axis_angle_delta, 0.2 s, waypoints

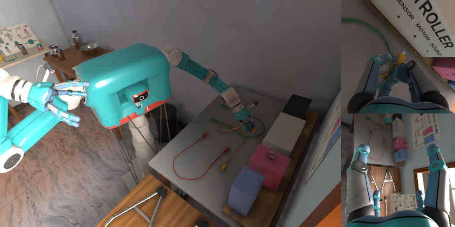R 339 -261 501, 38 76 -53, 92 -37 12, 126, tips 0 -73 123, 72 0 123, 0 72 123, -72 0 123. L 499 435 59, 66 17 -73, 71 18 68, 0, tips 0 -15 100, 11 0 120, 0 15 77, -11 0 120. Base. Camera 884 -272 834, -65 38 -65, 57 81 -10

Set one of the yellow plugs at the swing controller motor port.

right position: 0.0 0.0 0.0
left position: 1.0 0.1 0.0; rotation: -0.70 0.10 0.71 0.7; thumb: 0.0 -0.9 -1.5; index: -1.6 0.0 -1.0; middle: 0.0 0.2 0.2; ring: 1.6 0.0 -1.0
base: 0.0 0.0 0.0
